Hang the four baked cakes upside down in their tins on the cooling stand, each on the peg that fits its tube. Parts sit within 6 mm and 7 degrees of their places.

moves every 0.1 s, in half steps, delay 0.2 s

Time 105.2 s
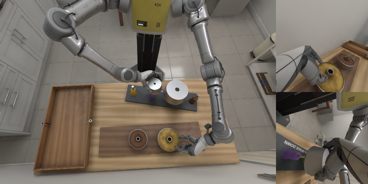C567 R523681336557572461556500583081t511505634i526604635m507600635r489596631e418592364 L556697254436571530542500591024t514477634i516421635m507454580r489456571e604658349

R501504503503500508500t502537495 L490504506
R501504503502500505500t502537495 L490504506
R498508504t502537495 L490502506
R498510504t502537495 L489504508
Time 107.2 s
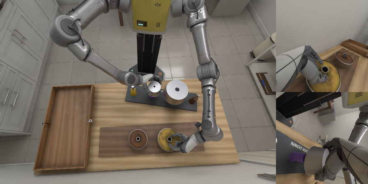C567 R524692337553576462556502583081t511505634i526604635m507600635r489596631e423597361 L548705257436571530542500591024t514477634i516421635m507454580r489456571e601664352

R500508504t502537495 L492506507
R498510504t502537495 L494504508
R499510502t502537495 L495500506
R499508502t502537495 L497498505
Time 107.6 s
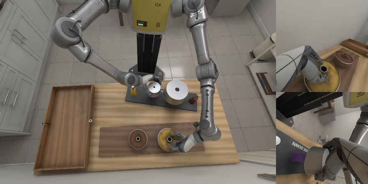C567 R524694337553576462556502583081t511505634i526604635m507600635r489596631e422599360 L546706258436571530542500591024t514477634i516421635m507454580r489456571e601665352

R498508504t502537495
R498508504t502537495
R498512504t502537495
Rt502537495
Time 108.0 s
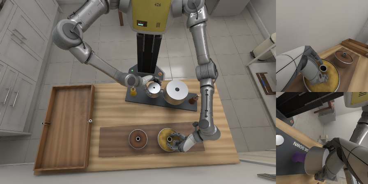C567 R524696337553576462556502583081t511505634i525604635m506600635r489596631e423601360 L546707258436571530542500591024t514477634i516421635m507454580r489456571e601666353

R499498502t502538495
Rt502538495
R499500502t502537495
Rt502537495
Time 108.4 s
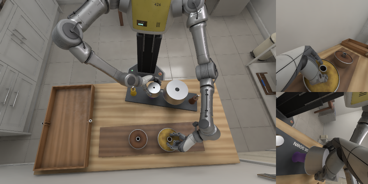C567 R524696337553576462556502583081t511505634i525604635m506600635r489596631e422601360 L546707258436571530542500591024t514477634i516421635m507454580r489456571e600666353

Rt502537495
Rt502537495
Rt501525498i499484501m500492500 Lt500498500i500502500
R499498502t500506500i500496500m500498500 L499498502t501495500i500504500
Rt500499500i500501500m500501500 Li500504500
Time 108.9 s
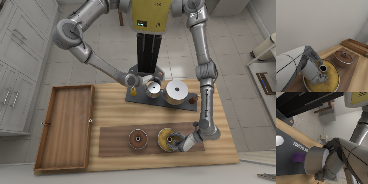C567 R524696337553576462556502583081t511505634i525604635m506600635r489596631e422601360 L546707258436571530542500591024t514477634i516421635m507454580r489456571e601666353

R499496502r500501500 L500498504t501496500i500504500
R498494504t500499500i500501500m500501500r500502500 L500498504t501497500i500504500
R498492504m500501500 Lt501497500i500504500
R496486505t500497500i500503500m500504500r500504500 Lt501497500i500505500
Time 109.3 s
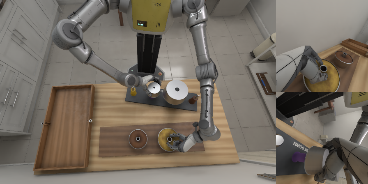C567 R524696337553576462556502583085t511503633i526606635m506602635r489596631e423601360 L546707258436571530542500591017t515472634i516424635m507454580r489456571e600666353

R495476506t499493500i499505500m500507500r500509500 Lt500501500i500505500
R492468507t498489500i499509498m500509500r500510500 Lt500499500i500501500
R492464507t498490500i499509497m500509499r500511500 Lt501491498i501509498m500499499r500500499
R492466507i500506498m500505500 Lt502481495i502516495m500500497r500500497
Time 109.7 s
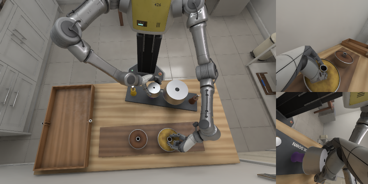C567 R523693337553576462556502583092t510500633i525609635m506606635r489601631e422598361 L546707258436571530542500591014t515471634i516428636m507454580r489456571e600666353

R495478506i500501499m500501500 Lt502477493i503521493m500500496
R496488503i500498501 Lt502478493r500500497
Ri500497501m500498500 Lt502478493i503522493m500500497r500500497
Rt500501500i500498501 Lt502478493m500500497r500500497
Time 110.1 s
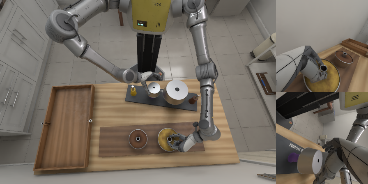C567 R522686338553576462556502583104t509490633i525617633m506614635r489612631e420593363 L546707258436571530542500591012t515469634i517430635m507453577r489456569e600666353

Ri500497501 Lt502478493m500500497r500500497
Ri500497501 Lt502477493m500500497r500499497
R498498504t500498500i500500501m500502500r500502499 Lt502477493m500500497r500499497
R498496504t499494498i500504498m500505498r500506497 L498494504t502477493m500500497r500499497
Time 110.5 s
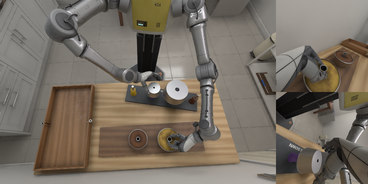C567 R522686338553576462556502583104t509491633i525613634m506612635r489612631e420592363 L546707258436571530542500591011t515469634i516430635m507453573r489456565e600666353

R496490503t499491496i500508496m500509496r500509496 L498490504t502477493m500500497
R493482505t499489494i500510494m500510494r500509495 L497478505t502477493m500499497r500499498
R489472508t499488495i500511493m500511493r500511493 L497462507t502478493i504522492
R485460513496498500500t499490496i500509494m500509494r500507494 L494442508t502478493m500499499r499498499
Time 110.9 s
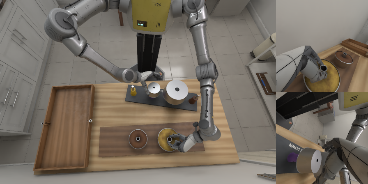C567 R521685338553576462556502583104t508484630i525618632m506618632r489619628e420592363 L546706258436571530542500591011t515468634i516430635m507453570r489455561e600666353

R479452512489496499500m500506496r500506495 L493422510t501478493m500499499
R474450512478492496500 L486408515t501478492
R468450511463488493500i500501499r500502499 L478400523t501478492
R463454509452486490500 L471398528t501478492
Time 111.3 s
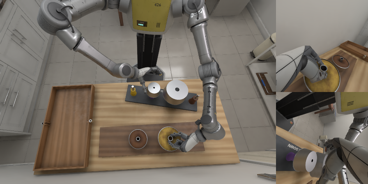C567 R518676339554573459555506583104t507473626i525628625m506629625r489628621e416585367 L545694259436571530542500591012t515469634i517430635m507452568r489453560e604665353

R461456508443484488500 L466396533t501478493
R459458507441484485500 L462398537t501478493
R456462503440486482500 L459402540t501478493
R453466500440488482500 L457406544t501478493
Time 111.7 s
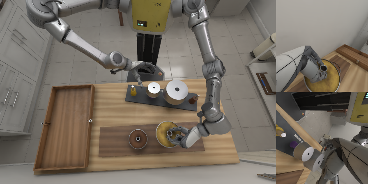C567 R511665340565550442547534582104t507473626i525629624m506629625r489630621e401586376 L539672264436571529542500591012t515469634i517430635m507451567r488453560e609662354

R454468498440490482500 L453408546t501478493
R454470498441492480500 L452410550501500503500t501478493
R453472495442494478500 L450412554t501478493
R452474494442496478500 L449416555t501478493
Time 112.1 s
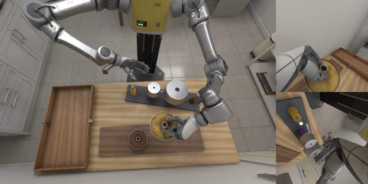C567 R502657339574512434547560564104t507473626i525629624m506629625r489630621e383602391 L529653273436571529542500591012t515469634i517430635m507451567r488453560e610658352

R452474493439498479500 L447418554500500500500t501478493
R453476491439502479500 L446420556t501478493
R452476488440504478500e501646576 L445422558t501478493
R451476487442506478500 L444426562t501478493
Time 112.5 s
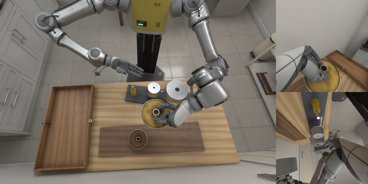C567 R492649337575473440555575536104t507473626i525629624m506629625r489630621e372628408 L518636285436571529541500591012t515469634i517430635m507451567r488453560e608653349

R452476488441508480500 L444428562t501478493
R453478486439510479500 L443428563t501478493
R451478486438510481500 L442430565t501478493
R451478486440512482500 L441434567t501478493
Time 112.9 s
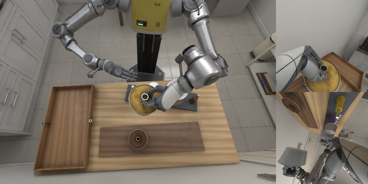C567 R480643335567440456566575500104t507473626i525629624m506629625r489630621e373655423 L505620297436571529541500591012t515469634i517430635m507451567r488453560e603647345

R451476486441514485500 L441438567t501478493
R452474484440516487500 L439442571t501478493
R452472484438516490500e565566480 L438444572t501478493
R453468486437516492500e560550467 L436448573501500503500t501478493
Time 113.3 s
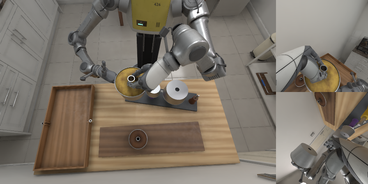C567 R469637333557420483572559463104t507473626i525629624m506629625r489630621e385678430 L491607311436571529541500591012t515469634i517430635m507451567r488453560e593638340

R455466487438516495500e556536458 L438456572t501478493
R459464489437516496500e551524449 L443466568t501478493
R466464492441516498500e542512445 L447474563500500500500t501478493
R479464499446514501500 L456482554t501478493
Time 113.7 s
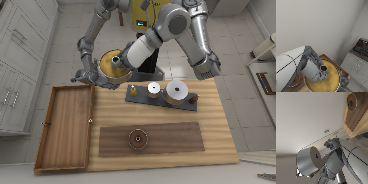C567 R458631330553417515568531434104t507473626i525629624m506629625r489630621e397689425 L477597326435571529541500591012t515469634i517430635m507451567r488453560e581630336

R488466503457512502500 L466490543t501478493
R500474504471508501500 L478496532t501478493
R506482505482504500500 L488498521t501478493
R506488505 L494498513t501478493
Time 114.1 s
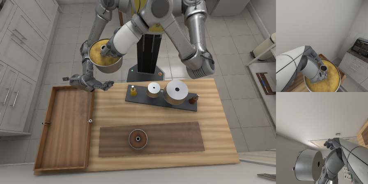C567 R453625331556427538560505420104t507473626i525629624m506629625r489630621e404690415 L467595336436571529540500591012t515469634i517430635m507451567r488453560e571625336

R505494504497500501500 Lt501478493
Lt501478493
Lt501478493
Lt501478493
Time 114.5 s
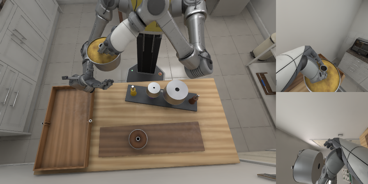C567 R454623331557429542560500420104t507473626i525629624m506629625r489630621e406690413 L465595338436571529541500591012t515469634i517430635m507451567r488453560e569624336

Lt501478493
Lt501478493
Lt501478493
R505496503 L505498503t501478493
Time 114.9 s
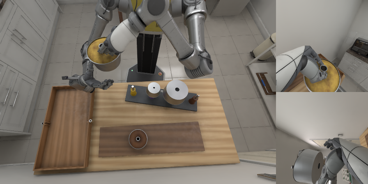C567 R454623331557429542560500420104t507473626i525629624m506629625r489630621e406690413 L465595338436571529541500591012t515469634i517430635m507451567r488453560e569624336

R508496502 L508498502t501478493
Lt501478493
Lt501478493
Lt501478493
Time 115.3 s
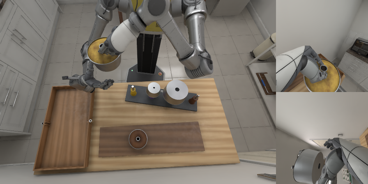C567 R454623331557429542560500420104t507473626i525629624m506629625r489630621e406690413 L466595338436571529541500591012t515469634i517430635m507451567r488453560e569625336

Lt501478493
R505496504 Lt501478493
R508490506 Lt501478493
R514482511 Lt501478493
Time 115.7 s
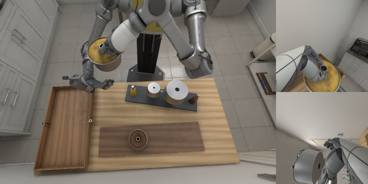C567 R454623331557429542560500420104t507473626i525629624m506629625r489630621e406690413 L466595338436571529541500591012t515469634i517430635m507451567r488453560e570625336

R523472518 Lt501478493
R527468522502502501500 Lt501478493
R527466522 Lt501478493
R526468519 Lt501478493
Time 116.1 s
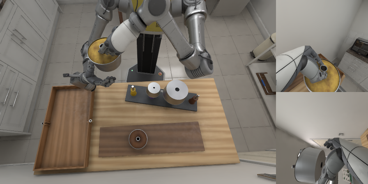C567 R458619334557429542560500420104t507473626i525629624m506629625r489630621e406690413 L466595338436571529541500591012t515469634i517430635m507451567r488453560e570625336

R522474515 Lt501478493
R516482512 Lt501478493
R510490507 Lt501478493
R506494505 Lt501478493
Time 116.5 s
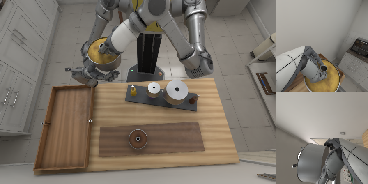C567 R462613337557429541559501419104t507473626i525629624m506629625r489630621e406691413 L466595338436571529541500591012t515469634i517430635m507451567r488453560e570625336

Lt501478493
Lt501478493
Lt501478493
Lt501478493
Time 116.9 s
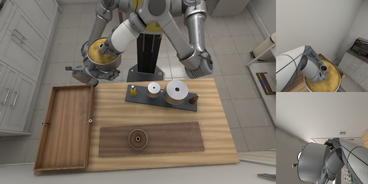C567 R463612337557429541559501419104t507473626i525629624m506629625r489630621e406691413 L466595338436571529541500591012t515469634i517430635m507451567r488453560e569625336

Rt500501500i500497502m500496502r500497502 Lt501478493
Rt501504501i500495504m500494504r500495504 Lt501478493
Lt501478493
Rt501505501i500495503m500495503r500495503 Lt501478493
Rt501505501i500494503m500495503r500495503 Lt501478493
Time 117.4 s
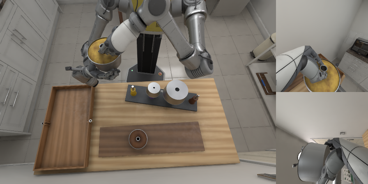C567 R463612337557429541559501419104t507475626i525626627m506625628r489626623e406691413 L466595338436571529541500591012t515469634i517430635m507451567r488453560e569625336

Rt501505501i500494503m500495503r500495503 Lt501478493
Rt501505503i500500501m500496503r500496503 Lt501478493
Rt500505503i500502499m500496503r500496503 Lt501478493
Rt500504503m500495503r500495503 Lt501478493
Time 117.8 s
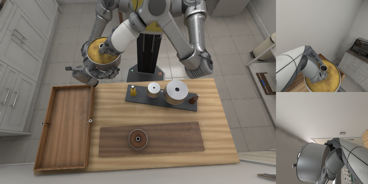C567 R463612337557429541559501419104t508481627i524620630m506619632r489620627e406691413 L466595338436571529541500591012t515469634i517430635m507451567r488453560e570625336

Rt500502500i500496501m500499500r500495503 Lt501478493
Rt500515503i500489504m500494500 Lt501478493
Rt500529504i500482506m500490500 Lt501478493
Rt500534504i499479506m500487501r500498500 Lt501478493
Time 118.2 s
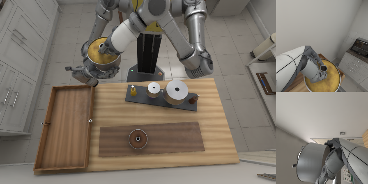C567 R463612337557429541559501419104t508484629i525621630m506618633r489615631e406691413 L466595338436571529541500591012t515469634i517430635m507451567r488453560e569625336

Rt499533503r500493502 Lt501478493
Rt499532503i499479505m500486501r500491502 Lt501478493
Rt499532503r500492502 Lt501478493
Rt499532503m500486502r500492502 Lt501478493
Rt499532503 Lt501486496i502513496
Rt499532503 Lt500498500i500502500
Rt499531502 L504496502t500501500i500499500
R504498502t498531502r500491502 L506494501
R504502502t498530502i499477506m500484502 L515490496t500501500
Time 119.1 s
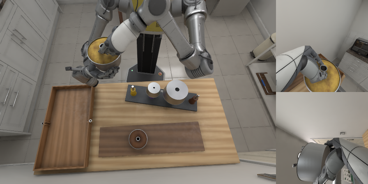C567 R462612337557429541559501419104t509489631i525620630m507618633r489615631e406691413 L466595337436571529541500591014t515470634i517429636m507451567r488453560e570624336

R505508503504498502500t498529502r500489502 L531480486498498499500i500499500
R507516503510498503500t498529501i499476506e486496511 L550478471498496499500t499504500i500496500
R509524504522496506500t497528501 L565490453496492498500t499505500i500495500m500501505r500502504
R513532504536496508500t497528501r501489502 L570510438495490496500i500496500m500501506r500501505
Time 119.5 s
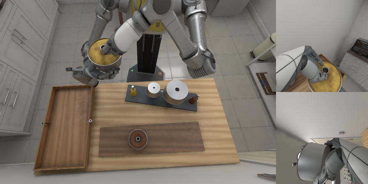C567 R463614337557429540560503420104t509490632i525621630m506619633r489616631e406691414 L470592335436571528540500592016t515471634i517428635m507451567r488453560e572623335

R517536506550494511500t497528501i499475506 L566530432494486495500m500500506r500501506
R521540508557492514500t497528501 L560548431492484494500m500500507r501501506
R523538507559492515500t496528501 L553558432492486494500m500500506r501501505
R523536507560492518500t496528501 L546564433492488494500m500501504r501502504
